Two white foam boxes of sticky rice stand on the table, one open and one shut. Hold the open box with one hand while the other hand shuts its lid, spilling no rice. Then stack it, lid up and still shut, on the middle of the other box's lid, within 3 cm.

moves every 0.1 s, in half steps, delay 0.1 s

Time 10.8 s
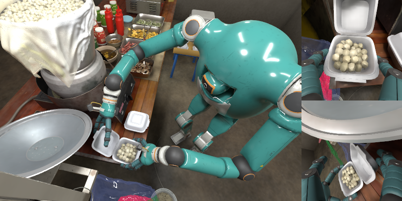C554 R451653312480562424448559562124t500429645i512570647m488570647e480633427 L479679302424561521527500596105t500562645i512438647m488442647e596662285

R540452478498504496500
R543452472498506490500
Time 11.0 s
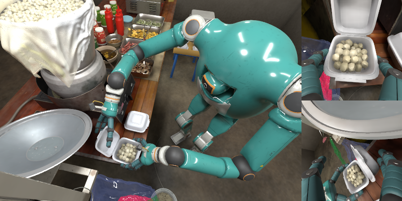C554 R454649310479562424449559562126t500426645i512573646m488573646e480633425 L479679302424561521527500596105t500562645i512438647m488442647e596662285

R546454466498508487500
R551464463495510485500e509516447
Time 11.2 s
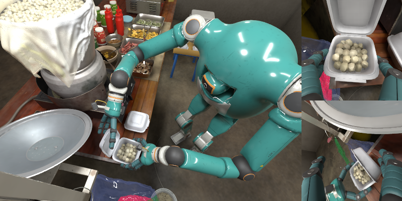C554 R459644307480562424453561563126t500425645i512574646m488574646e479633422 L479679302424561521527500596105t500562645i512438647m488442647e596662285

R554476463494514480500e530542437
R557492463494516478500e548560430
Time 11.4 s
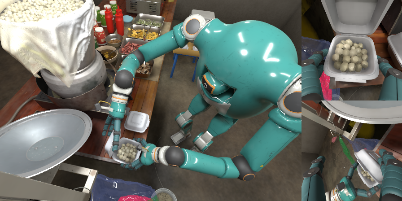C554 R466640302480562424462567564126t500425645i512574647m488574646e482637413 L479679302424561521527500596105t500562645i512438647m488442647e596662285

R557506463494516478500e561564431
R554526469494514478500e574568440
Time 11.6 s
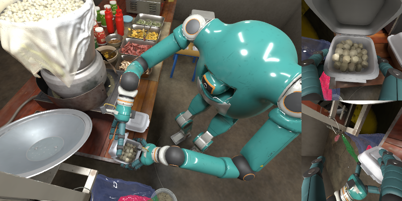C554 R472640298481562424472571564126t500425645i512574647m488574647e488644405 L479679302424561521527500596105t500562645i512438647m488442647e596662285

R549538475495514479500e584568450
R542546482497512486500e585562463
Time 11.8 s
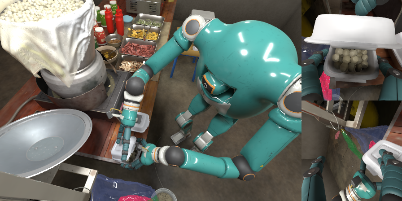C554 R478644295482562423481574564126t500425645i512574647m488574647e497651400 L479679302424561521527500596105t500562645i512438647m488442647e596662285

R535546486497508492500e581552473
R524540492e570540481
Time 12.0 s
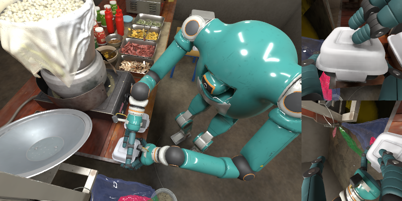C554 R481648294482562423485575564126t500425645i512574647m488574647e502654398 L479679302424561521527500596105t500562645i512438647m488442647e596662285

R513534495500502497500e555528486
R506528497e539518493
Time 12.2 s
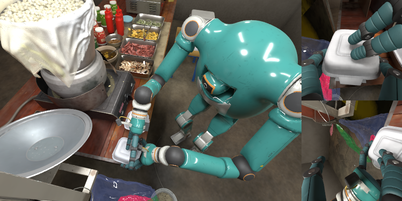C554 R483652293482561423487576564126t500425645i512574647m488571647e512660395 L479679302424561521527500596105t500562645i512438647m488442646e596662285

R501530499m500503499e530516498
R500530497m500508498e527514501
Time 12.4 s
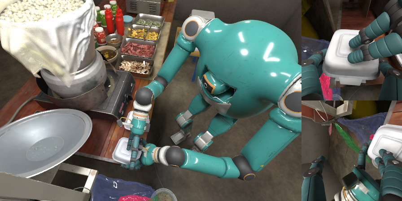C554 R483653293482562424487576564126t500425645i512573647m488564649e514661394 L479679302424561521527500596105t500562645i512438647m488442646e596662285

R499528499i500501500m500512496e524514501
R499522499m500516495e518510504
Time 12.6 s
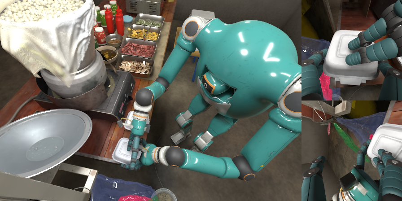C554 R484654293482562424487575565125t500425645i512571648m488563650e516661393 L479679302424561521527500596105t500562645i512438647m488442646e596662285

Ri500504499m500518494
Ri500505498m500521492
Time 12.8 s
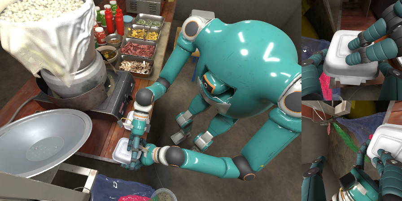C554 R484654293482562424487575565125t500425645i512571648m488563650e517661393 L479679302424561521527500596105t500562645i512438647m488442646e596662285

Ri500505498m500522491
R497520497i500506498m500524490
R497512500i500506498m500526489e510506504
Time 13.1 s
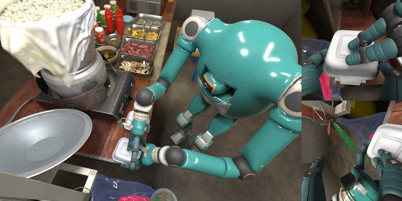C554 R484654293482562424487575565125t500425645i512571648m488563650e517661393 L479679302424561521527500596105t500562645i512438647m488442646e596662285

R494498506i500506497m500527488e515506495
R492476517497498500500m500528487e521504484
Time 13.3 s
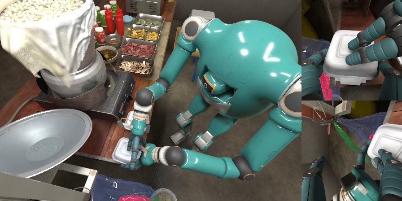C554 R484653293482562424487575565126t500425645i512574647m488566649e518662391 L479679302424561522527500596105t500562645i512438647m488442646e596662285

R491452530499498501500i500500499m500525487e519498477
R491436550499498504500i500498501e498494487
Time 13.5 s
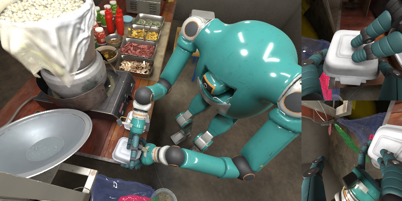C554 R483651294482562424487575565126t500425645i512577645m488580644e519662390 L479679302424561521527500596105t500562645i512438647m488442646e596662286

R490432565500496506500i500497501m500491505e476490505 L500498500
R489438581503496506500i500498501m500484509e465490516 L500490500
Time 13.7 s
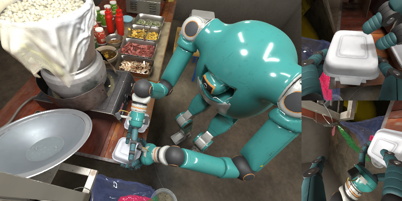C554 R482643301482562423485575564126t500425645i512576646m488592637e518661389 L479679302424561521527500596105t500562645i512438647m488442646e596662285

R491436585503496506500m500484509e459486519 L500478503
R491438585503496506500m500490505e447482527 L503462506e489496500
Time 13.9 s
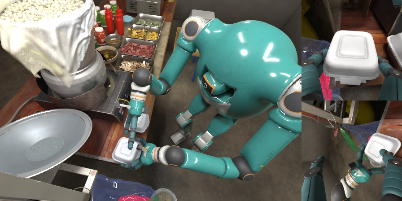C554 R481637308482562424483574565126t500425645i512575646m488584642e516660390 L479678302424561521527500596105t500562645i512438647m488442646e596662285

R489436587504496507500e443476528 L503444508e484494499
R489438589504496507500e443472525 L502434510e477490495
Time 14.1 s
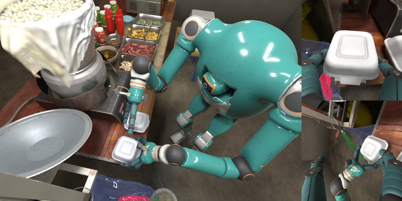C554 R480631317481562424481573565126t500425645i512574646m488576646e511659393 L479674303424561521527500596105t500562645i512438647m488442646e595661285

R491438588503496506500e429464543 L503436511
R489438587503496506500e418454563 L503452508
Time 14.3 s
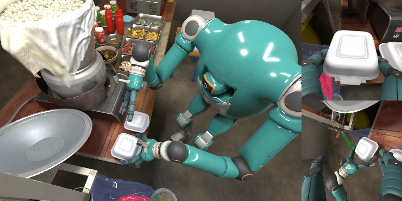C554 R479624327481563425478572566126t500425645i512574646m488575647e505656396 L479667304424561521527500596105t500562645i512438647m488442646e593660285

R488436588503496506500e417442578 L502468507
R491438588503494506500e424438588 L500486503
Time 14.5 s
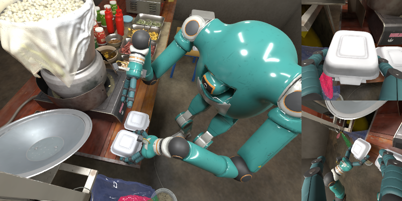C554 R477616338480563425474570566126t500425645i512574646m488575647e492648407 L480661305424561521527500596105t500562645i512438647m488442646e590659284

R491438588503494506500e436434591
R489440584503496506500e449430597 L500500500i500511501
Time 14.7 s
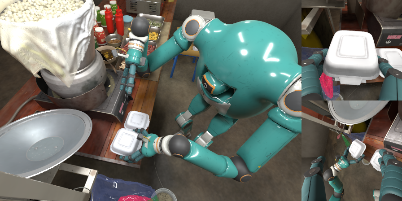C554 R477611346480563425472569566126t500425645i512574646m488575647e488645412 L480660305424561521527500596105t500562645i512438647m488442646e590659284

R491444577503496506500e463430606
R494460558e478444592
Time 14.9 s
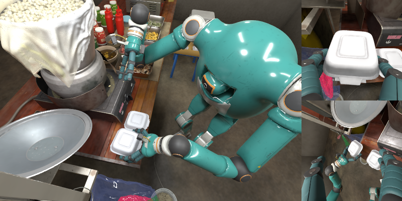C554 R475604355479564426470568567126t500425645i512574646m488575647e482637422 L480660305424561522527500596105t500562645i512438647m488442646e590659284

R497474538501498501500e490462565
R498488517501498501500e497480533
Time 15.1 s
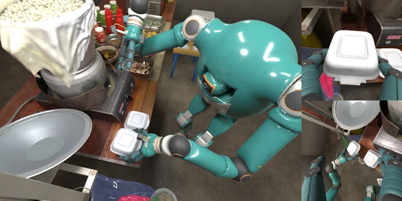C554 R475599363479564426468567567126t500425645i512574646m488575647e479629436 L480660305424561522527500596105t500562645i512438646m488442646e590659284

hold
hold
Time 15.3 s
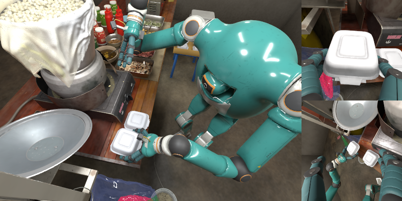C554 R474598364479564426467566567126t500425645i512574646m488575647e479628437 L480660305424561522527500596105t500562645i512438646m488442646e590659284

hold
hold
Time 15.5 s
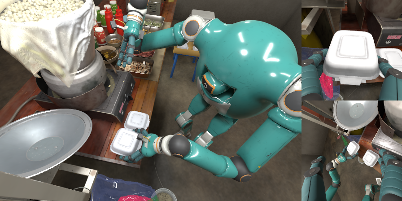C554 R474598364479564426467566567126t500425645i512574646m488575647e479628437 L480660305424561522527500596105t500562645i512438646m488442646e590659284

L503500511
L506500525
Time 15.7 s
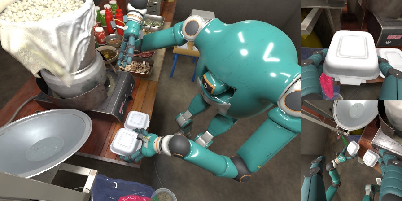C554 R474598364479564426467566567126t500425645i512574646m488575647e479628437 L480660305424561521527500596105t500562645i512438646m488442646e590659284

L511500549
L516500565500502500500
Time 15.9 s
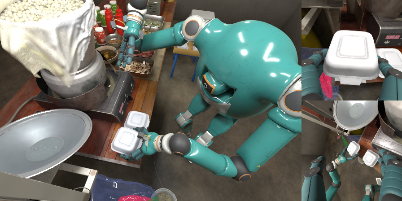C554 R474598364479564426467566567126t500425645i512574646m488575647e479628437 L480660309424561521527500596105t500562645i512438646m488442646e590660286

L519500576
L519500579501502501500
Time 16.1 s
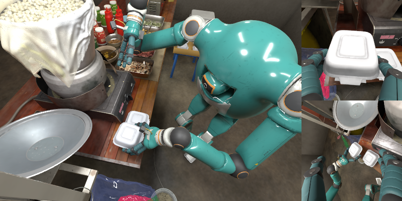C554 R474598364479564426467566567126t500425645i512574646m488575647e479628437 L482660315424561522528500596105t500562645i512438646m488442646e590661288

L518500583e501518548
L518502580501502501500e501518548
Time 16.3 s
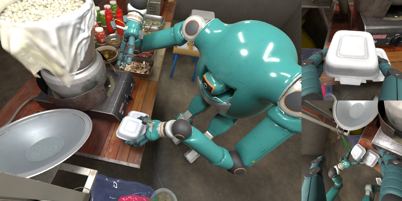C554 R474598364479564426467566567126t500425645i512574646m488575647e479628437 L484660323424561523528500596105t500562645i512438646m488442646e590663292

L516506570e502514541
L514512555500502500500
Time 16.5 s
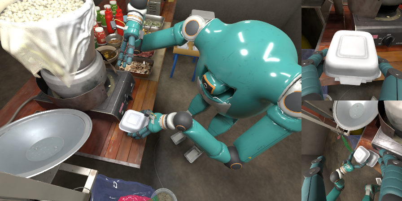C554 R474598364479564426467566567126t500425645i512574646m488575647e479628437 L486660334424560523529500596105t500562645i512438646m488442646e590665299

L508514535e504502501
L505518518500502500500e502494474
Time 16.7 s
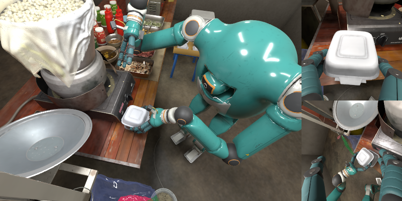C554 R474598364479564426467566567126t500425645i512574646m488575647e479628437 L487662339424560524530500596105t500562645i512438646m488442646e591666300

L503516506e502492472
L501510501e502496486
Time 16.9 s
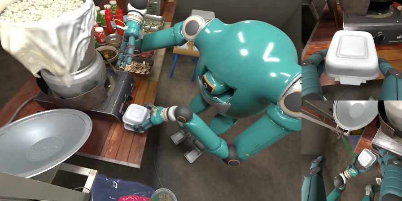C554 R474598364479564426467566567126t500425645i512574646m488575647e479628437 L488663341424560524530500595105t500562645i512438646m488442646e591665298

Le501500496
hold
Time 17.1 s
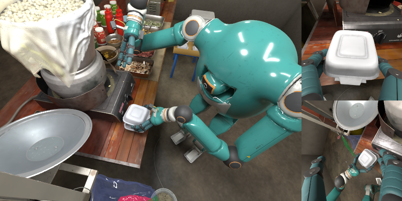C554 R474598364479564426467566567126t500425645i512574646m488575647e479628437 L488664341424560524530500595105t500562645i512438646m488442646e591665297

R500500500
hold
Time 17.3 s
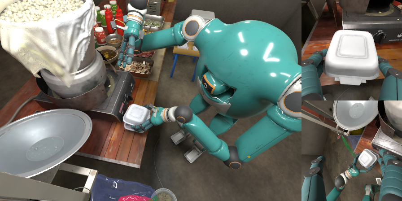C554 R474598364479564426467566567126t500425645i512574646m488575647e479628437 L488664341424560524530500595105t500562645i512438646m488442646e591665297

hold
Lt500492502i500508501m500506501
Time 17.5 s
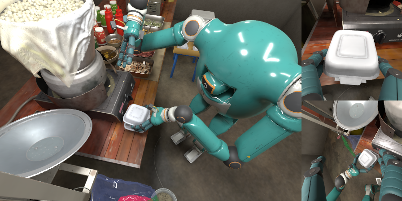C554 R474598364479564426467566567126t500425645i512574646m488575647e479628437 L488664341424560524530500595107t500563645i512438646m488441646e591665297

Lt500497501i500503501m500502501
Lt500501500i500499500m500499500
Lt500502500i500498500m500498500
Lt500503500i500497500m500497500
Lt500503500i500496500m500496500
Lt500508501i500492501m500486500
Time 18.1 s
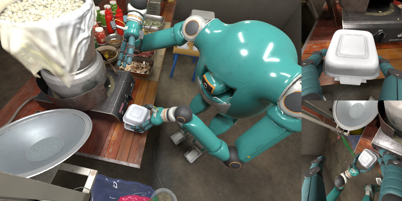C554 R474598364479564426467566567126t500425645i512574646m488575647e479628437 L488664341424560524530500595114t500567645i512434646m488438646e591665297

Lt500506501i500492500m500488500
hold
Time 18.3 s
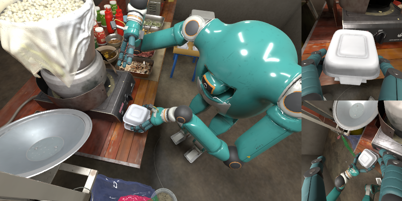C554 R474598364479564426467566567126t500425645i512574646m488575647e479628437 L488664341424560524530500595126t500572646i512428647m488427646e591665297

Lt500503500
hold
hold
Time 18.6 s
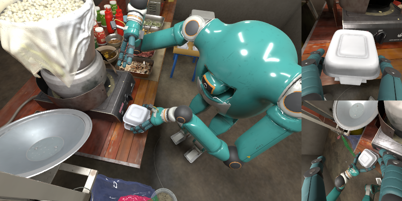C554 R474598364479564426467566567126t500425645i512574646m488575647e479628437 L488664341424560524530500595126t500575646i512426646m488425646e591665297

hold
L501498499
L504494498
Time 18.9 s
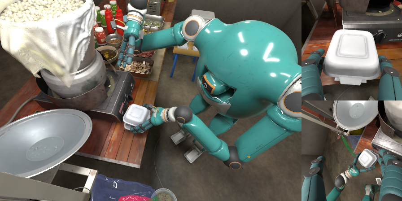C554 R474598364479564426467566567126t500425645i512574646m488575647e479628437 L488664341424560524530500595126t500575646i512426646m488425646e591665296

L513486495
L521478492
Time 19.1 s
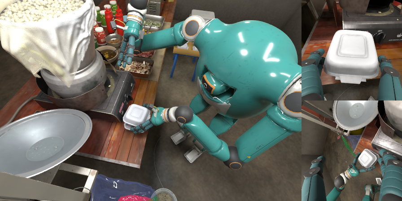C554 R474598364479564426467566567126t500425645i512574646m488575647e479628437 L489663340424560524530500595126t500575646i512426646m488425646e591665296

L529470489500502500500
L536464488
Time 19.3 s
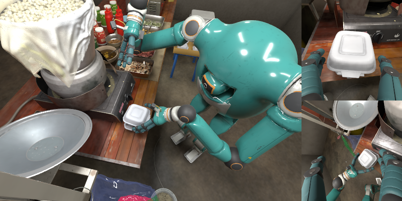C554 R474598364479564426467566567126t500425645i512574646m488575647e479628437 L492660339424560525531500595126t500575646i512426646m488425646e592664294

L543456483499502499500
L546450483
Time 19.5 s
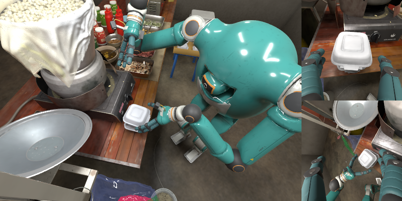C554 R474598364479564426467566567126t500425645i512574646m488575647e479628437 L496656338424560525531500595126t500575646i512426646m488425646e593664293

L548448482499504499500
L548450482e498492482
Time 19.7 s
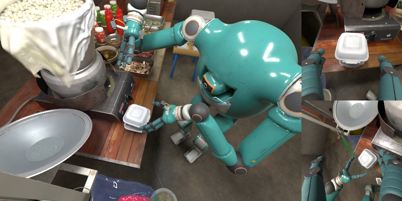C554 R474598364479564426467566567126t500425645i512574646m488575647e479628437 L501651336425561525532500595126t500575646i512426646m488425646e593663291

L538462486500502497500e497494489
L524476492500502497500
